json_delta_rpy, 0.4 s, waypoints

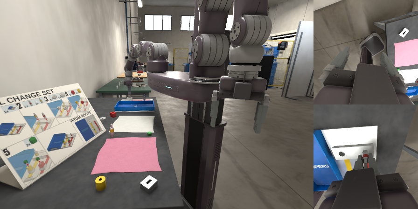R 44 -746 922, 0 -2 -100, -31 -95 2, 19. L 140 372 1070, 1 1 -100, 64 -77 0, 94. Base. Camera 501 594 1236, -47 -83 -29, -87 49 1

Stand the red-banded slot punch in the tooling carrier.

{"right": {"position": {"x": 0.2, "y": 1.3, "z": -5.5}, "rotation": {"roll": 0.3, "pitch": 0.0, "yaw": 0.0}, "grip": 0.00}, "left": {"position": {"x": 0.0, "y": 0.2, "z": 0.0}, "rotation": {"roll": -0.1, "pitch": 0.0, "yaw": 0.0}}, "base": {"forward": -0.1, "left": 0.2, "turn_left": 0.0}}
